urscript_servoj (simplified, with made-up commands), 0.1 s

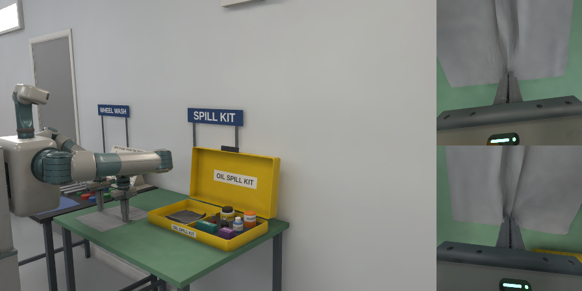R joints 87 13 -106 105 -98 75 4, 509 19 19, 0 0 -100, 100 -1 0, 2. L joints 97 49 -121 119 81 -65 -20, 511 272 20, 0 0 -100, -100 0 0, 2. Torso joints 733. Base. Camera -503 -1559 697, 73 66 -16, 67 -74 -1
right: servoj([1.5141, 0.2285, -1.8577, 1.8413, -1.7140, 1.3003, 0.0777])
right: rq_move(250)
left: servoj([1.6867, 0.8570, -2.1086, 2.0702, 1.4053, -1.1406, -0.3438])
left: rq_move(250)
set_torso([0.733])
set_base([0.000, 0.000, 0.0000])

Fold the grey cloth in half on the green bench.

right: servoj([1.5796, 0.2363, -1.8239, 1.8756, -1.6463, 1.3312, 0.0846])
right: rq_move(252)
left: servoj([1.7594, 0.8774, -2.0784, 2.1026, 1.4813, -1.1994, -0.3618])
left: rq_move(251)
set_torso([0.729])
set_base([0.000, 0.000, 0.0003])
